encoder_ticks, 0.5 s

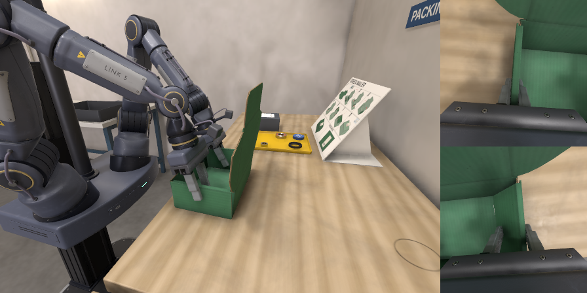R joints -29 28 -8 103 -30 46 42, 482 -96 59, 27 -1 -96, -4 -100 0, 42. L joints -46 28 -34 116 -29 20 37, 484 120 31, 46 -1 -89, -2 -100 0, 9. Torso joints 430. Base. Camera 664 -503 359, -28 88 -38, 95 30 -2
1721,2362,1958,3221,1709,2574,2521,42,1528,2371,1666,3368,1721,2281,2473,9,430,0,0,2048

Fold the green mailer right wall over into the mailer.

1618,2366,1839,3358,1509,2361,2737,32,1541,2382,1673,3369,1726,2272,2469,5,429,0,0,2048
